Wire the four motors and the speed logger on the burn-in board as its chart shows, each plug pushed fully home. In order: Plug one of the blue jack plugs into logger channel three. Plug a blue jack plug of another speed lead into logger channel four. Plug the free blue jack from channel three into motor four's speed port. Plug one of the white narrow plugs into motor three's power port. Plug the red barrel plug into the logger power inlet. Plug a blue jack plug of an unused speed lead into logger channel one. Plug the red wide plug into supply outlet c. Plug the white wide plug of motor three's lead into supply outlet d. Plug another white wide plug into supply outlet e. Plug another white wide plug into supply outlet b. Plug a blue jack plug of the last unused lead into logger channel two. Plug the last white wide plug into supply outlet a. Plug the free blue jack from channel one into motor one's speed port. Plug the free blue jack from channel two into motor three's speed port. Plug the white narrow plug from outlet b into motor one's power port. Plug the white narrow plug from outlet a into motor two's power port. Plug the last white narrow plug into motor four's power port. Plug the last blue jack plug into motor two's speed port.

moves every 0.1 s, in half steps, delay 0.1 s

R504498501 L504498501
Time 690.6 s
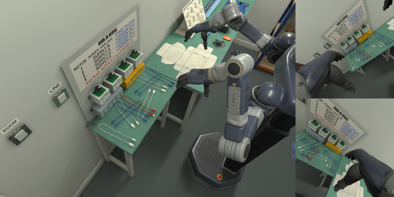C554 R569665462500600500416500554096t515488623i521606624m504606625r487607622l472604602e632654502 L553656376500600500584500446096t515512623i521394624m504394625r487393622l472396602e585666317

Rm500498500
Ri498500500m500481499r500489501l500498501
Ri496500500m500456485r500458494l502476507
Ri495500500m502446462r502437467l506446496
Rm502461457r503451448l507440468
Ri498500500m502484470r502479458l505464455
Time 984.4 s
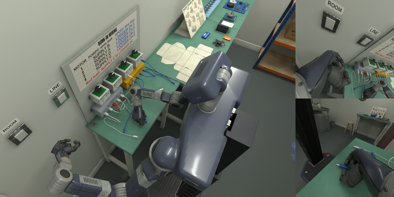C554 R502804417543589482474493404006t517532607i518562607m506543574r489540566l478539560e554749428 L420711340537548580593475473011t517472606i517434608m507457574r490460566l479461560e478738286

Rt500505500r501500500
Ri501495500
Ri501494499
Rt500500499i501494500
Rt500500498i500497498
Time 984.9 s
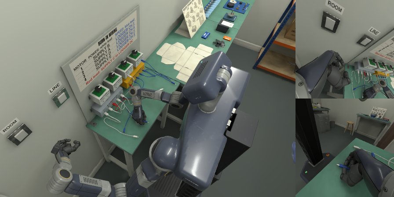C554 R502804417543589482474493404000t517535607i519556609m506543574r490540566l479539560e554749428 L420711340536548580593474473011t517472606i517434608m507457574r490460566l479461560e478738286

Rt501506496i501494495m500500497r500501498l500501498
Rt502511493i502491492r500500497l501500497
Rt501512493i502490493m500500497l501501497
R505502501501500497500t501513493i502488493m500500497r501500497l501501497
R506494503m500500497
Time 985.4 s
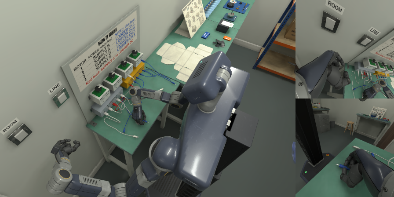C554 R502804417542589483474493404000t518535606i519556608m507544570r490540563l479540556e554749428 L419711340536548580593474473011t517472606i517434608m507457574r490460566l479461560e478738286

R505488501499500498500m500500497r500500497l500500498
R503482501t501509496i499491495m500500497r500500497l500500498
R502476499t501506498i497494497m500500497l500500498
R502472499500502500500t501506497m500500497r500501497l500501498
R496466498502512499500m500500497l500501498
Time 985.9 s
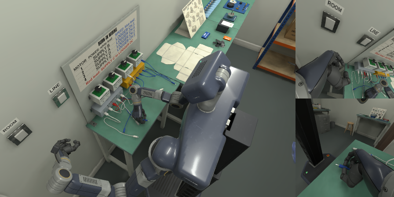C554 R502799417543589482473493404000t517535606i519556608m507544565r490540558l479541553e555750427 L420711340536548580593474473011t517472606i517434608m507457574r490460566l479461560e478738286

R487458498501520497500m500501498
R468452493501530497500m500501498r500501499l500501499
R451448487501538497500
R441446486501546497500
R436448486502554496500r499501499
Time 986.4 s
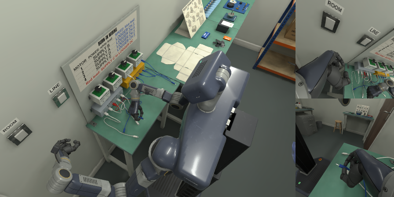C554 R491786414537588470445496417000t518535606i519556608m507545563r490542557l478542551e555750426 L419711340537548580593474473011t517472606i517434608m507457574r490460566l479461560e478738286

R439454487502558496500i501494496
R446460490502560496500t502508496i502492495r500501499
R455464494501562495500t502509495i502491494
R461468497501562495500t501508496i501492495
R465470499501562495500t501509495i501491494
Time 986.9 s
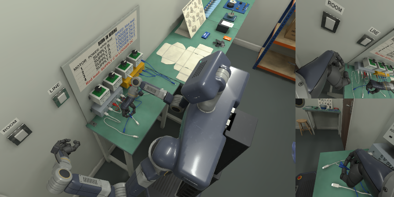C554 R476775411520587456408501461000t518535606i519555608m507545563r490543556l478542551e557753421 L420711340537548580593474473011t517472606i517434608m507457574r490460566l479461560e478738286

R469472499501562495500t501511494i502490494
R475472501500562493500t501512493i502489493
R479474503499562494500t502513493i503488493
R481476504499562494500i501488492
R484476505498562492500
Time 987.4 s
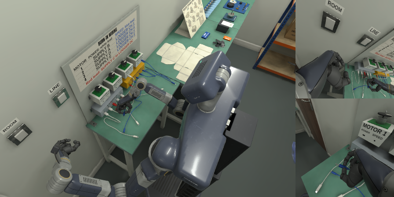C554 R467768412497587450402508519000t518536606i519555608m507545563r490543556l478542551e562755414 L419711340537548580593474473011t517472606i517434608m507457574r490460566l479461560e478738286

R487476505498560492500
R488478507496562493500
R489478509496562493500
R492478509496562493500e484496505
R493478511494562494500
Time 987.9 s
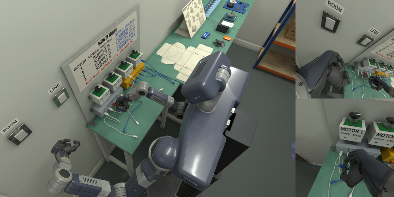C554 R462761414475586456430515570000t518536606i520555608m507545563r490543556l478542551e561755412 L419711340537548580593474473011t517472606i517434608m507457574r490460566l479461560e478738286

R494480513493562495500
R494482510493562495500
R495480512493562495500
R495480515491562496500
R494482517489562497500
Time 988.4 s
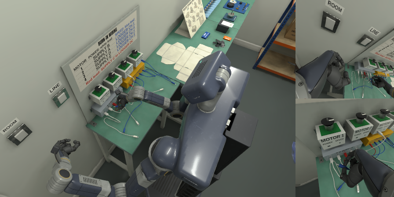C554 R459756418456585471482524596000t518536606i520555608m507545563r490543556l478542551e551752412 L419711340537548580593474473011t517472606i517434608m507457574r490460566l479461560e478738286

R492484518490562499500
R491486521491560501500t502511494i501489493
R490490519493554500500t502507497i500493496m500501500
R489494520493548500500t501505498i500494497
R485498518494538501500
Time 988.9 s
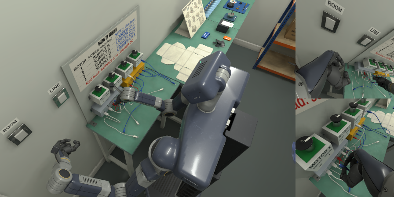C554 R456753424446583491534532589000t518535606i519555608m507545562r490543556l478542551e538747411 L419711340537548580593474473011t517472606i517434608m507457574r490460566l479461560e478738286

R486504515497530502500
R490506510498520501500i501494496
R493504508498512501500
R498502504498506501500
hold
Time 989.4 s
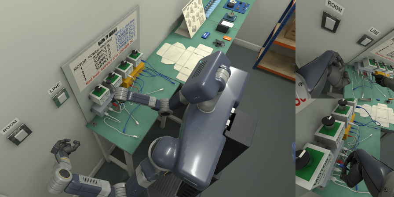C554 R452754427444583499549534580000t518535607i519555608m507545562r490543556l478542551e533744410 L419711340537548580593474473011t517472606i517434608m507457574r490460566l479461560e478738286

R503498501
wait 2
R499498505498494497500
R493500508495488491500
R491500512491486489500
R491500512492488491500
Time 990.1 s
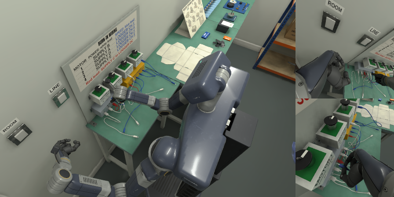C554 R451754428448585493545534582000t518535607i519555608m507545562r490543556l478542551e531742411 L419711340537548580593474473011t517472606i517434608m507457574r490460566l479461560e478738286

R493500508497492495500
R496500505
R498498504
R498498504
hold
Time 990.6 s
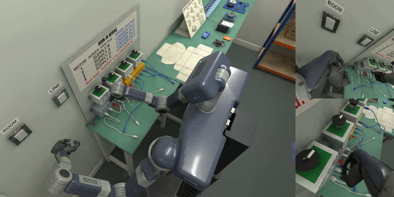C554 R449755430451587489543535584000t518535607i519555608m507545562r490543556l478542551e529741412 L419711340537548580593474473011t517472606i517434608m507457574r490460566l479461560e478738286

R498498501
R498498501
R499498503
R501498502502502503500e501500509
R501496502502502508500e506504506
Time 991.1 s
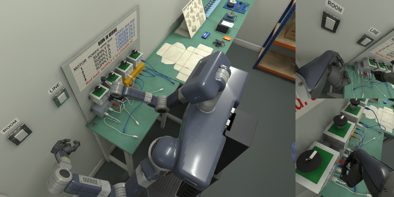C554 R448755430451587489543535584000t518535607i519555608m507545562r490543556l478542551e529740412 L419711340537548580593474473011t517472606i517434608m507457574r490460566l479461560e478738286

R502496503503504510500
R504494502505504509500t500507496
Rt501508495i502493495
R503496501t500506497i501494497
Ri501493496
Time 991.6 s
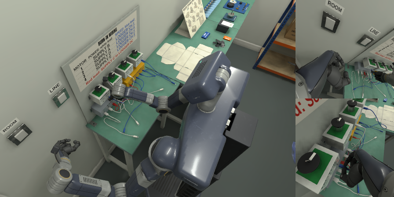C554 R448754431446584493543535584000t518535607i519556608m507545562r490543556l478542551e531742413 L419711340537548580593474473011t517472606i517434608m507457574r490460566l479461560e478738286

Rt501508496i501492495
Rt501507497i502493496
R501498502t501510494i502490493
R499498503t501511494i502489493
R498498504t502513492i503487491
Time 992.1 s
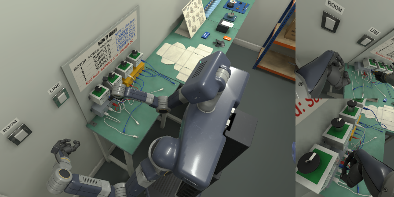C554 R448754431446584493543535584000t518535607i519556608m507545562r490543556l478542551e531741413 L420711340537548580593474473011t517472606i517434608m507457574r490460566l479461560e478738286

R493498504t502516491i503485490
R490498503t503518489i503482488
R490498506t503520487i504481486
R491500508t504522485i505479484
R491498508t504523484i505478483
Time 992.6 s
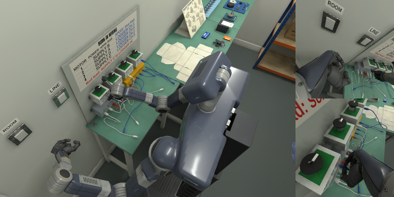C554 R446754431446584493543534584000t517536607i519556608m507545562r490543556l478542551e530741413 L420711340537548580593474473011t517472606i517434608m507457574r490460566l479461560e478738286

R489498509
R486498508
R486498508
hold
hold
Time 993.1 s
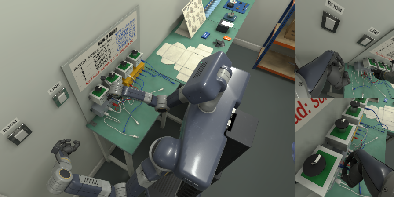C554 R445754432446584493543534583000t516536606i519556608m507545562r490543556l478542551e528740413 L420711340537548580593474473011t517472606i517434608m507457574r490460566l479461560e478738286

R499498503t504518489i504483488
R503498501500500500500t501506497i501493497
Rt500499500i500501500
R503498501t500498500i500502500
R504492500t500496500i500504500
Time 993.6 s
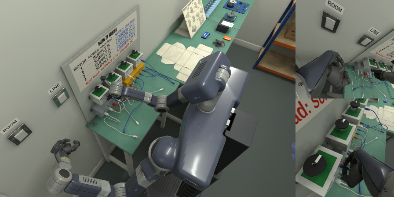C554 R445754432446584493543534584001t516535606i518557608m507545562r490543556l478542551e529740413 L419711340537548580593474473011t517472606i517434608m507457574r490460566l479461560e478738286

R508484498t500495502i499504500
R513472495t500497500i499505500m500499505r500500503l501498503
R522466490t501499500m500498507r500499504l500499503
R532466484t501500499i500501499m500498507r500498507l500499504
R543472478500496500500m500500506r500499504l500499502
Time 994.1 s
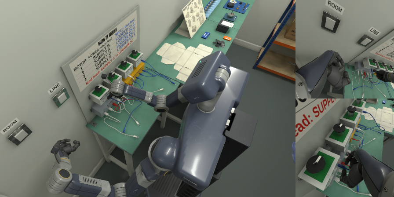C554 R449746430446584493543534583007t517531607i518563608m507543569r490541560l478541554e528740413 L419711340537548580593474473011t517472606i517434608m507457574r490460566l479461560e478738286

R549484469501486502500m500500505r499500503l500500502
R555498463503472505500m500500502r500500502l501498503
R560516456503456510500m500500502r500500502
R565530449503446512500r500500502l501499503
R560540447503440512500r500500502
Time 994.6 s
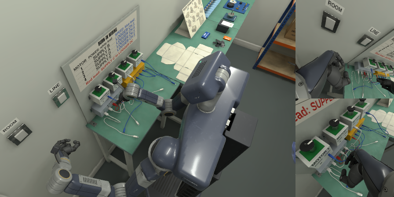C554 R464748418445581478512534593007t517531606i518562607m507543574r490541565l479538558e546751411 L419711340537548580593474473011t517472606i517434608m507457574r490460566l479461560e478738286

R551546452503436512500r500499501
R540548458503434512500
R532550463502434511500
R523554468505434509500
R516560472508434509500
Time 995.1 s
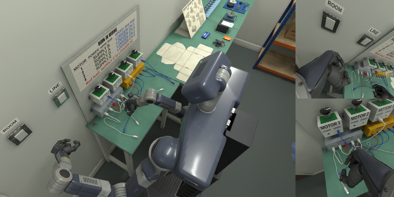C554 R474760406458577451457531585007t517531606i518562607m507543574r490540566l479539560e570757405 L420711340537548580593474473011t517472606i517434608m507457574r490460566l479461560e478738286

R509566479510434510500
R502570483513434511500
R492576486518436511500
R483582491520440511500
R477580497520450514500
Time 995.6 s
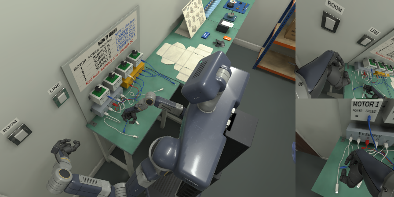C554 R474782400487582445410514541007t517531606i518562607m507543574r490540566l479539560e578758401 L419711340537548580593474473011t517472606i517434608m507457574r490460566l479461560e478738286

R477574500520462514500
R480564502516472512500
R485552502510478510500
R492536502507484508500
R498522501504490502500
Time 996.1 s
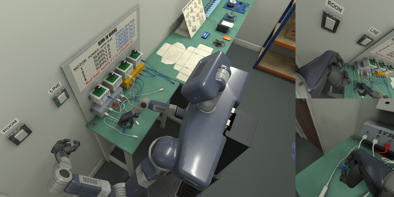C554 R469799400493588452401500516007t517531606i518562607m507543574r490540566l479539560e574758403 L419711340537548580593474473011t517472606i517434608m507457574r490460566l479461560e478738286

R501510502
hold
R503500501501500502500
hold
hold
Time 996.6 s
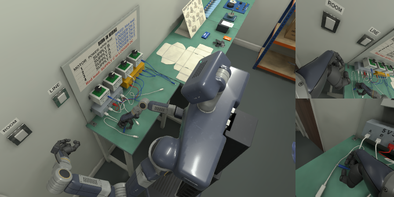C554 R469800400493588453401500514007t517531606i518562607m507543574r490540566l479539560e574758403 L419711340537548580593474473011t517472606i517434608m507457574r490460566l479461560e478738286

R497502499
R494506497498502501500
R494506497
R496506498
R499512498
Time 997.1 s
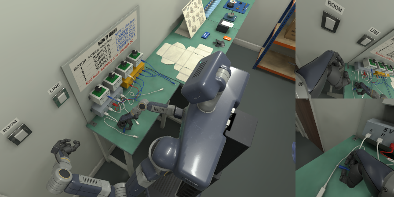C554 R467802400492588453401500515007t517531606i518562607m507543574r490540566l479539560e573758404 L419711340537548580593474473011t517472606i517434608m507457574r490460566l479461560e478738286

R503518501m499500500
R503516501
R503512501
R503506501
hold
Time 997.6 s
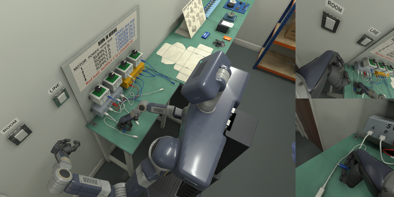C554 R467805399492588453401499515006t518531606i518562607m506543574r490540566l479539560e573757404 L420711340536548580593474473011t517472606i517434608m507457574r490460566l479461560e478738286

R503504501
hold
Rt499504501i500496501
hold
Rt500505500i501495500
Ri501494500
R504506500499500498500i501494500
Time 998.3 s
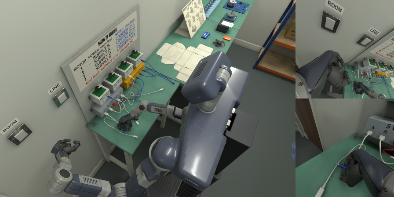C554 R467805400492588453401499515002t518534607i519558608m506543574r490540566l479539560e573758404 L420711340537548580593474473011t517472606i517434608m507457574r490460566l479461560e478738286

Rt500498499i500499499
Rt500504497i501494496m501500499r500500499l500500499
Rt501510495i502490494m501500497r500500497l500500497
R504502500t501513494i502487493l501500497
R503498501500500500500m500500497r500500497
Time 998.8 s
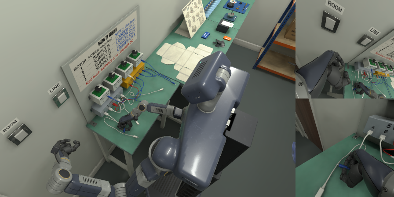C554 R467805399492588453401500515000t518535605i520555607m506543573r490540565l479539558e572758404 L419711340537548580593474473011t517472606i517434608m507457574r490460566l479461560e478738286

R502492499t501513494m500500497r500500497l501501497
R502486499t501511495i501489494m500500497
R503482501t500507497i500492496m500500497r500500497l500500498
R503476501t501506497i501493496m500500497r500501497l500500498
R503470501m500500497l500500498
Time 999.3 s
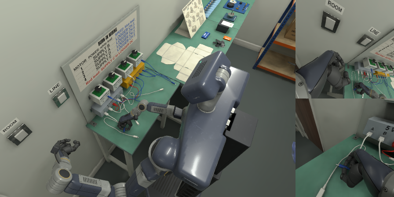C554 R467802399492588453401500515000t517535606i519555608m507543567r490540560l479539554e573758404 L419711340537548580593474473011t517472606i517434608m507457574r490460566l479461560e478738286

R504460502500506500500m500500497r500501498l500501498
R507450505499512498500
R516432507497518495500m500501498r499501499l500501499
R523416512496524493500
R528406521495532491500t501507497m500501499r500501499l500501499
